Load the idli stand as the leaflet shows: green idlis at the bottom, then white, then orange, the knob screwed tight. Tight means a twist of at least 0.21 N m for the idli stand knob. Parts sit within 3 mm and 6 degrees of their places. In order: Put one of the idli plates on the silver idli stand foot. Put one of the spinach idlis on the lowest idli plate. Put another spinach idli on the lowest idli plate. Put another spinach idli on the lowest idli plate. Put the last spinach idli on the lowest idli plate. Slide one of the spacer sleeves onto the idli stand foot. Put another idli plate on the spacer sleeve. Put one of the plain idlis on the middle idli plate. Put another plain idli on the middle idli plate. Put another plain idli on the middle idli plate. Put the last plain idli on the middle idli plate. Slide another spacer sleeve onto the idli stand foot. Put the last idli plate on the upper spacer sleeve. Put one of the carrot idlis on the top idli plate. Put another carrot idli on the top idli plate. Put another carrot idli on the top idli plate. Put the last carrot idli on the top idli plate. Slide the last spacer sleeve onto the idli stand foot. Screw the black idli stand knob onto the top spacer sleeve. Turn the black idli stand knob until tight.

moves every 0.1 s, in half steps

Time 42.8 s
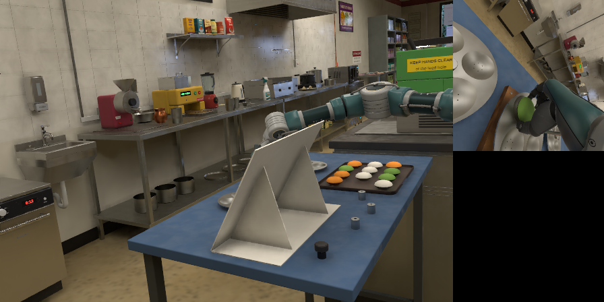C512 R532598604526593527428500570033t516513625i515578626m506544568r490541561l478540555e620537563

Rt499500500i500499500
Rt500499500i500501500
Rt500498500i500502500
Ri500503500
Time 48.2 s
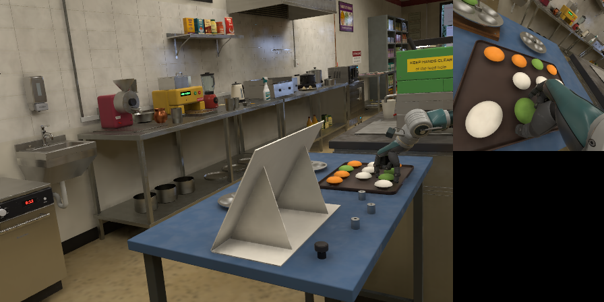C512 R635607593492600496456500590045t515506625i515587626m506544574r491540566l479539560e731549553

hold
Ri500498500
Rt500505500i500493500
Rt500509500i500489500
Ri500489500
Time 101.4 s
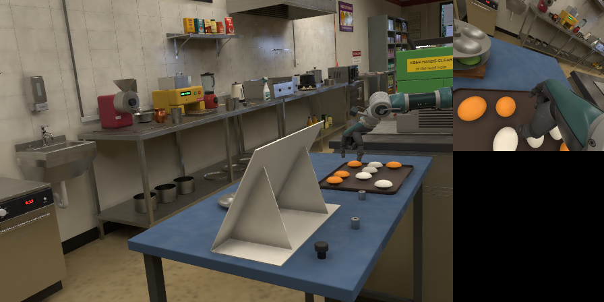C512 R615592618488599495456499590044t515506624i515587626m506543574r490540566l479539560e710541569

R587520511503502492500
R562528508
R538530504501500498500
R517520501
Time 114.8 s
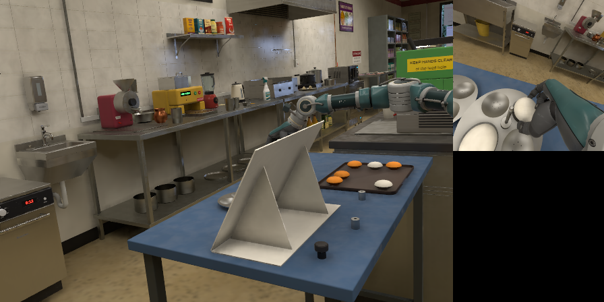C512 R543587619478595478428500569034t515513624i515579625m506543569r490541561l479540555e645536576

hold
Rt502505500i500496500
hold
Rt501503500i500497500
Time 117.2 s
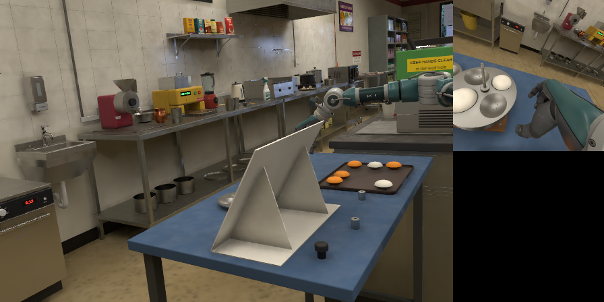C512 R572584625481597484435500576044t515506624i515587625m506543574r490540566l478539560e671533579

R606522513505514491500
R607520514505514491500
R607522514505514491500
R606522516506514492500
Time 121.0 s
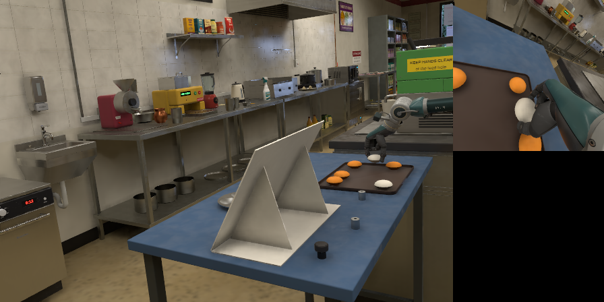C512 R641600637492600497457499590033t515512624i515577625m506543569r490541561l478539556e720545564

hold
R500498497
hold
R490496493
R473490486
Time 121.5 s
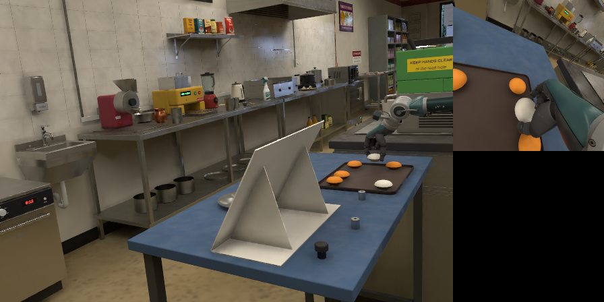C512 R640599637492600497456500590033t515512624i515577625m506543569r490541561l478539556e719545564

R446484479
R424478472
R407474467
R402472463
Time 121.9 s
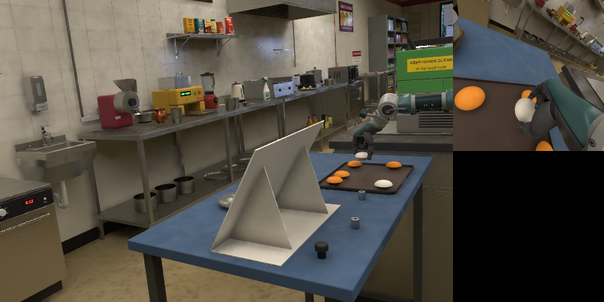C512 R624595632492600497456499590033t515512624i515577625m506543569r490541561l478539556e711542569

R399472460
R399472460
R399472460e423460524
R401472462
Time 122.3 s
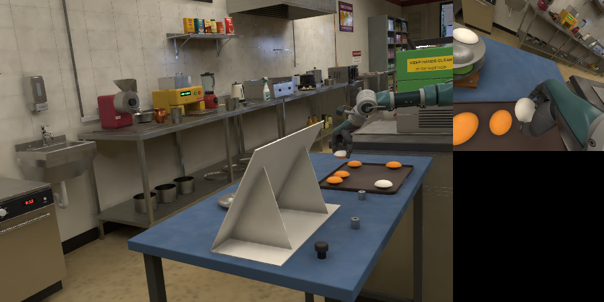C512 R602590624492600496456500590033t515512624i515577625m506543569r490541561l478539556e696537575

R400466463
R401474462
R400472463
R398472465
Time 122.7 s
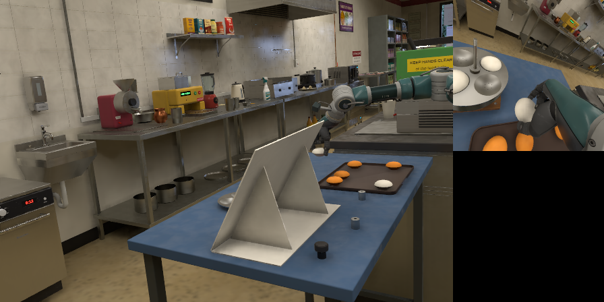C512 R580584617492600496456500590033t515512624i515577625m506543569r490541561l478539556e677530578

R398476465
R400484466
R421500472
R453524482
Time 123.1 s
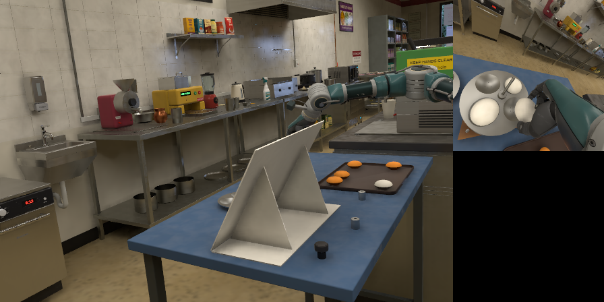C512 R559581610492600496456500590033t515512624i515577625m506543569r490541561l478539556e657527577

R482534491
R497530498
R500518497
hold
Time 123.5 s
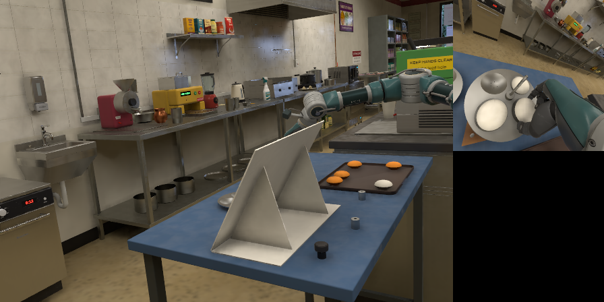C512 R557587610492600496456500590033t515512624i515577625m506543569r490541561l478539556e655529577

hold
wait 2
Rt500503500i500498500
Rt501500500i500499500
Rt500499500i500501500
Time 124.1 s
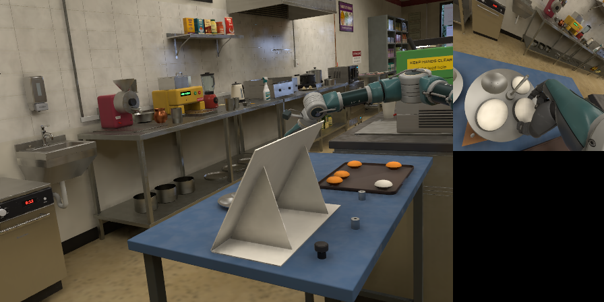C512 R557588609492600496456500590034t515511624i514578625m506543569r490541561l478539556e655529577

Rt500498500i500502500
Rt500498500i500503500
Rt500497500i500503500
Rt500495500i500507500m500500502r500500502l500500501
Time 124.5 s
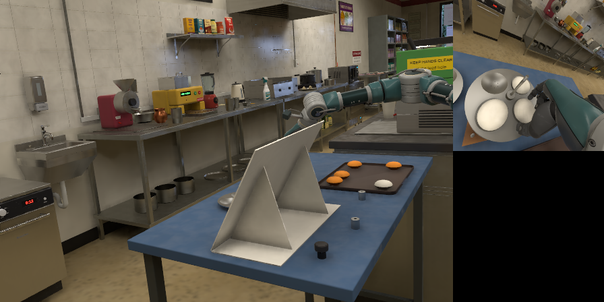C512 R557588609492600496456500590039t515509624i514581625m506543569r490541561l478539556e655529577

Rt500497500m500500504l500500502
Rr500500502
Rm500500503r500500502l500500502
Rr500500502
Ri501501500r500500502l501500501
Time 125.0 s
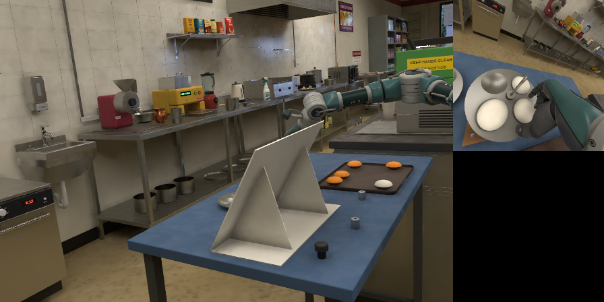C512 R557588609492600496456500590044t515506624i514586625m506543574r490541565l478539559e655529577

R502488497l501500501
R501470496
R516458489501500498500
R542460474502502494500e534476501
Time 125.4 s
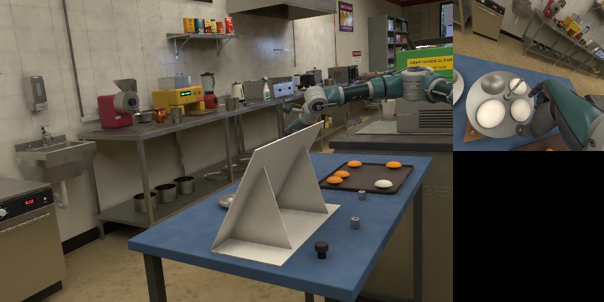C512 R559582608493600497456500590044t515506624i515587625m506543574r490541566l479539560e656528577

R569476462503508490500
R583496455503512487500
R587512453503512482500
R587518453504514478500
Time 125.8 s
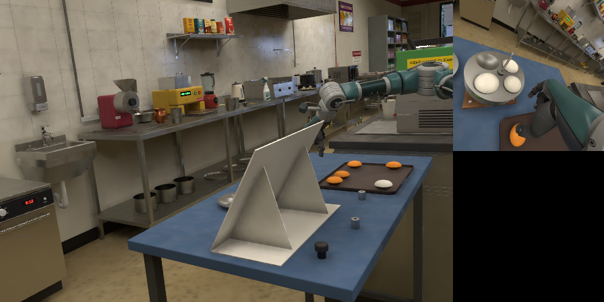C512 R577581599503600500464501593044t515506624i515587625m506543574r490541566l479539560e667525578

R587524453505516476500
R588526454505518476500
R590530455507518475500e523500500
R587532456507516475500
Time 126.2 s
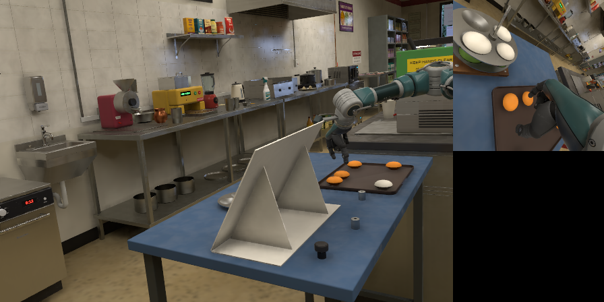C512 R594586591518598503475502597044t515506624i515587625m506543574r490541566l479539560e674525578

R586532457505516476500
R586534457504516478500
R584534456505514481500
R581534457505512484500
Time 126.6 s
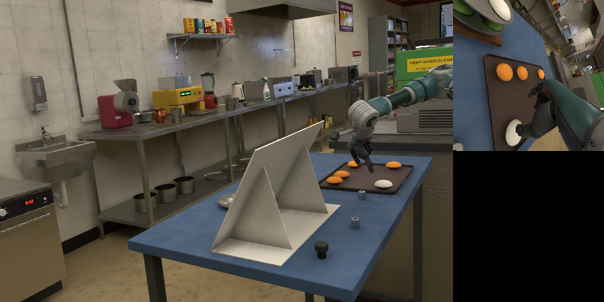C512 R615594581534594504487500599044t515506624i515587625m506543574r490541566l479539560e679528578

R570532458501508488500
R552526462e522510497
R531516473
R511504486
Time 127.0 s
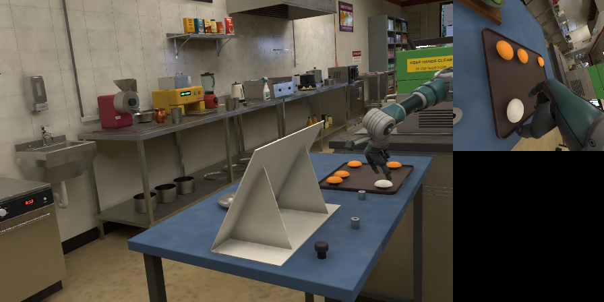C512 R625599575537593504489500599044t515506624i515587625m506543574r490541566l479539560e684530578

hold
hold
hold
R501518498
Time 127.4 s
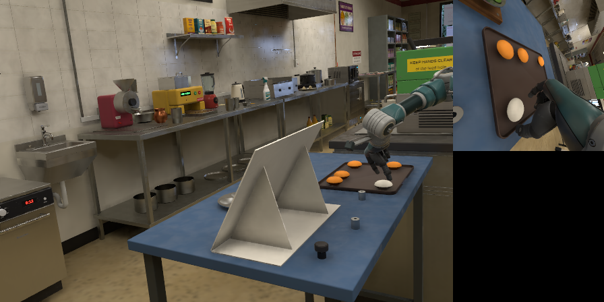C512 R625599575537593503490501599044t515506624i515587625m506543574r490541566l479539560e684531578

R501536498
R500540497
R500532497
R501518496
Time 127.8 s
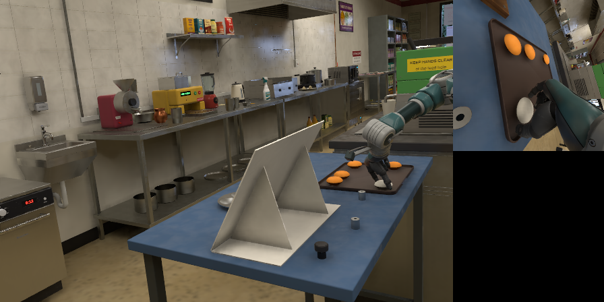C512 R625607575537593503490501599044t515506624i515587625m506543574r490541566l479539560e681533578

hold
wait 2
Rt500505500i500493500
Rt500511500i500487500
Rt500511500i500487500
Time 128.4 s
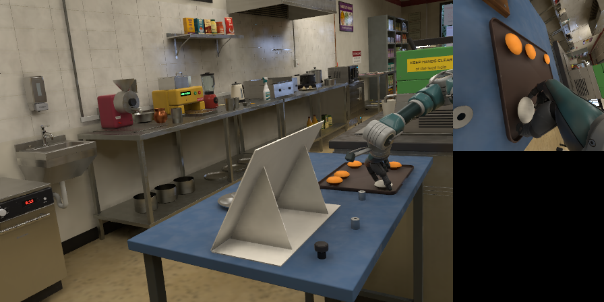C512 R625608575537593503490501599036t515511624i515580625m506543574r490541566l479539560e681533578

Rt500510500i500495500
Rt500501500i500498500
Rt500501500i500497500m500500498r500500498l500500498
R500492497i500495500m500500497r500500497
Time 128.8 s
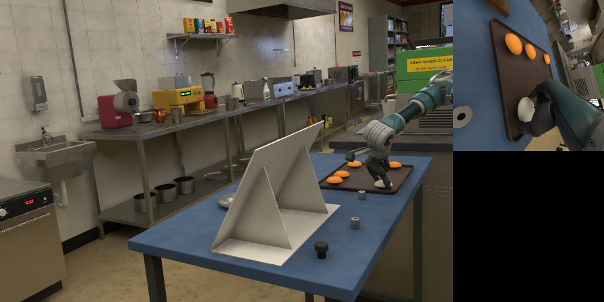C512 R625608575537593503490501599034t515513625i515579625m506543574r490541565l479539559e681533578

R500478497t500504500i500495500m500500497l500500497
R501466498m500500497r500500497
R501460498t501506499l500501498
R500468497
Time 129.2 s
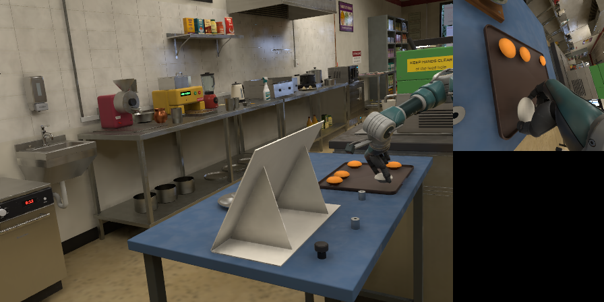C512 R625600575537593503489501599033t515513624i515578626m506543569r490541561l478540556e683532578

R500484497
Rt500504500i501495499m500501499
hold
hold
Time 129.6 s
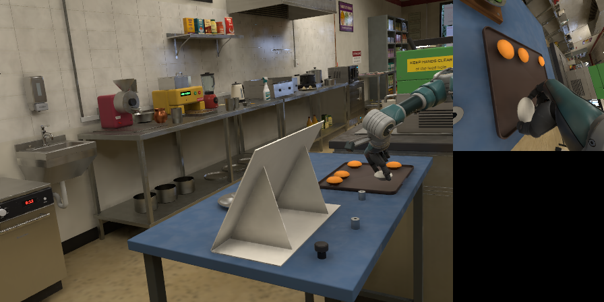C512 R625600575537593503490501599034t515512624i515577625m506544568r490541561l478540555e684531578

hold
R498476499
R496450502
R484430511
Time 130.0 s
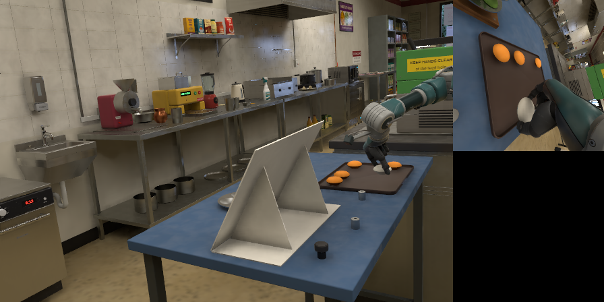C512 R624593575537593503490501599034t515512624i515577625m506544568r490541561l478540555e685530577

R470424522
R448438541501500498500e471466498
R429462554e450466499
R414480550
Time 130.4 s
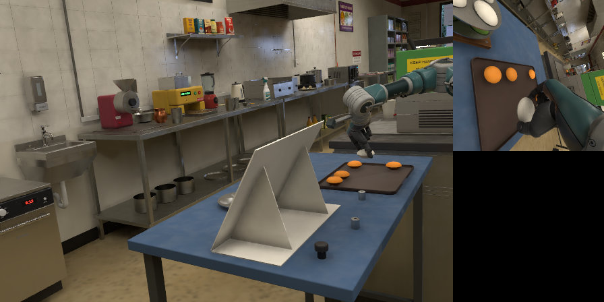C512 R612581585538592503490501599034t515512624i515577625m506544568r490541561l478540555e678523577

R404490537
R397494522
R394494510
R393496501502494501500
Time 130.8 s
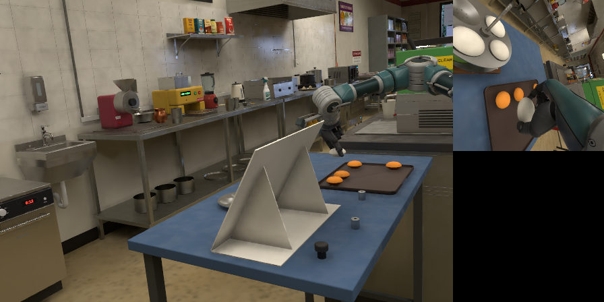C512 R589580590538592503489501599034t515512624i515577625m506544568r490541561l478540555e657520576

R394496497502488501500
R395496492500482503500
R395496490502478501500
R395496490502474501500
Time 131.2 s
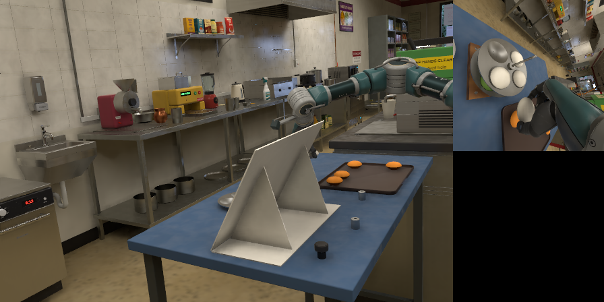C512 R566579590538592509476501597034t515512624i515577625m506544568r490541561l478540555e638520570

R393496488502470501500
R395496492502470501500
R396496498500470503500
R397496509500470503500
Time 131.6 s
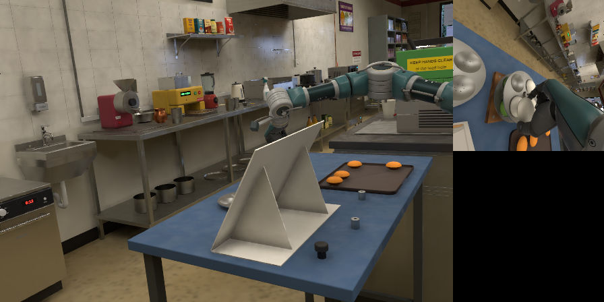C512 R542578590534593516455501589034t515512624i515577625m506544568r490541561l478540555e622522562

R406498527502472501500
R441506553503476502500
R480516573502482504500
R501530558500490503500
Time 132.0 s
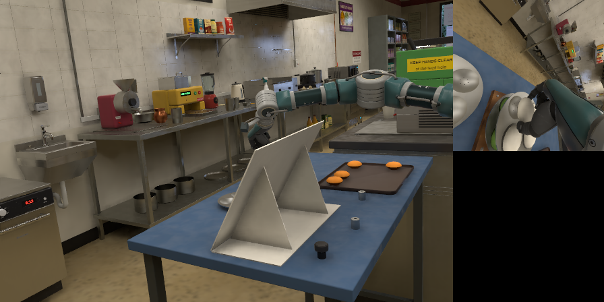C512 R531580602531593521442501582034t515512624i515577625m506544568r490541561l478540555e614527557

R505542526
R502540504
R501526498
R502512497
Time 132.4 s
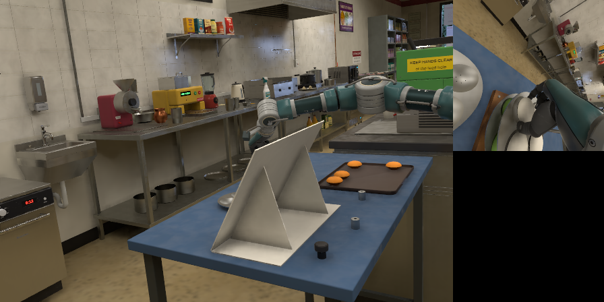C512 R531588604531593522442500581034t515512624i515577625m506544568r490541561l478540555e613532557

R502504497
hold
hold
Rt499504500i500497500
Rt500501500i500499500
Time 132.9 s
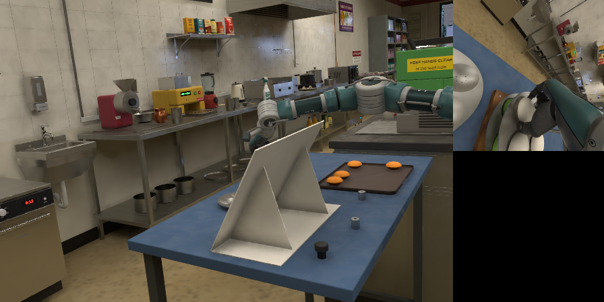C512 R531588604531593522442500581034t515512624i515577625m506544568r490541561l478540555e613532558

R502498497t500499500i500501500
Ri500501500
Rt500498500i500502500
Rt500497500i500502500
Rt500494500i500507500m500500501r500500501l500500501
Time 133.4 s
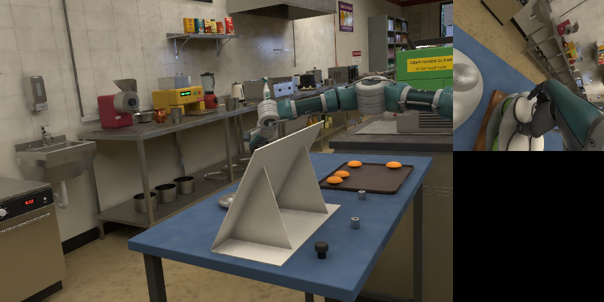C512 R532588604530593522442500581037t515510625i515579625m506544568r490541561l478540555e614532558

Rt500496500i500507500m500500503r500500502l500500502
Rt500498500m500499504
Rm500500504r500500502l500500502
Ri500501500m500500503r500500502
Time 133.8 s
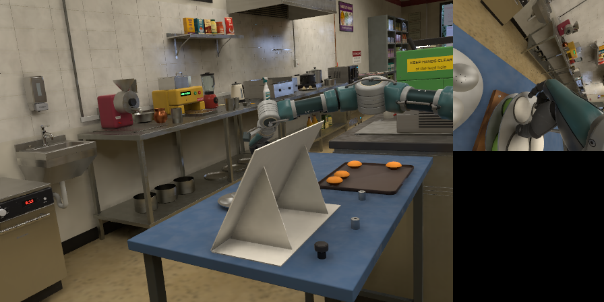C512 R532588604530593522442500581045t515506625i515587625m506544573r490541564l478540558e614532558

Rr500500502
R502492497r500500502l501499501
R501470496
R501442496
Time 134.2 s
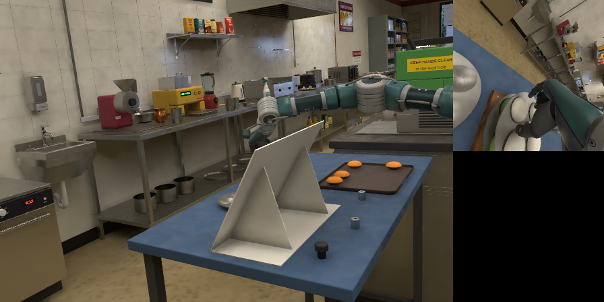C512 R531584604530593522442500581045t515506625i515587625m506544574r490541566l479539559e614531558

R501416496l500500501
R505400494
R519412472500498500500
R536436450
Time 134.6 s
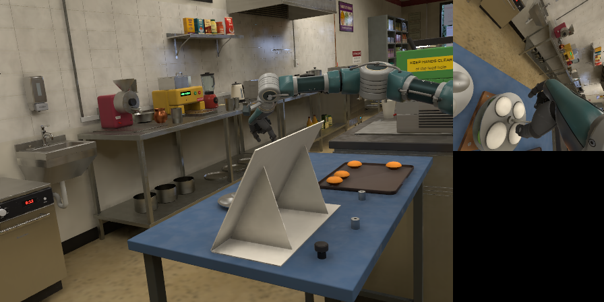C512 R534565600530593522441500581045t515506625i515587625m506544574r490541566l478539560e616521557

R555470429493492502500
R566498414486488505500
R573510412482484507500e589484545
R576510414481482508500
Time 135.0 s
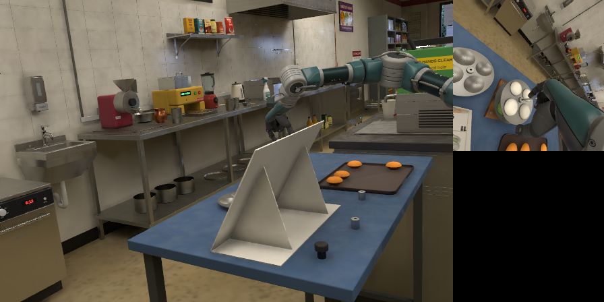C512 R548564583524596517433504574045t515506625i515587625m506544574r490541566l478539560e634515567

R584506421480480507500
R590504428477478507500
R596498435475476509500
R599494443474476511500
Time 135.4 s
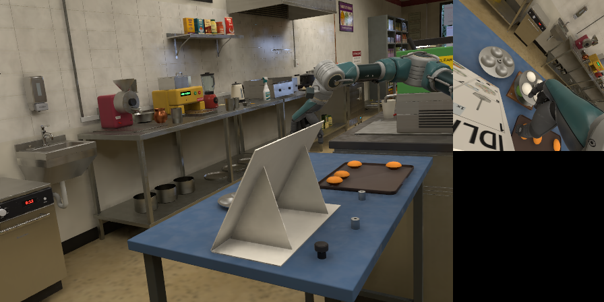C512 R567564568515599505421509560045t515506625i515587625m506544574r490541566l478539560e657517575

R601490447473474509500
R603490451473474509500
R602490450473474509500e624540499
R600492446474472511500
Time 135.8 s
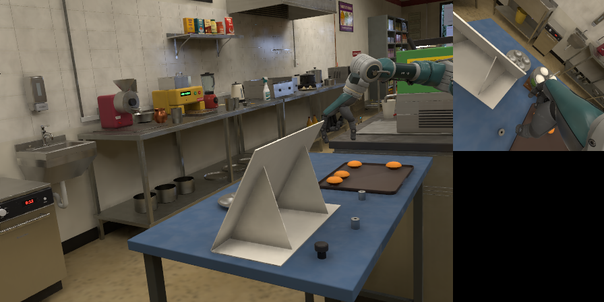C512 R589562557508599488410512542045t515506625i515587625m506544574r490541566l478539560e683525577

R588496434474472511500
R574506423473474509500
R542518409473474509500
R512528399474474511500
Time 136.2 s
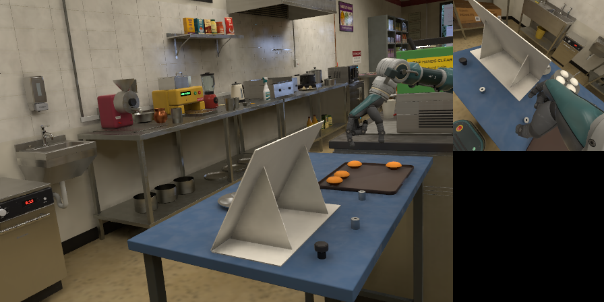C512 R602564539503596471403510521045t515506625i515587625m506544574r490541566l478539560e700533573

R480538399475474509500
R459542406475476509500e457492513
R446546413475478509500
R442550418478480509500
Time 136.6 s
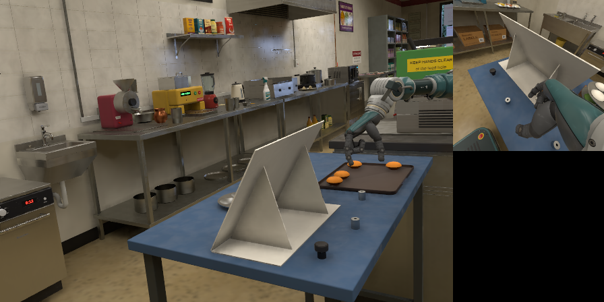C512 R593573519504590456400506502045t515506625i515587625m506544574r490541566l478539560e691532576

R443560421480482510500
R446568426483484509500
R456578436487488507500
R465584448492492504500e431528505
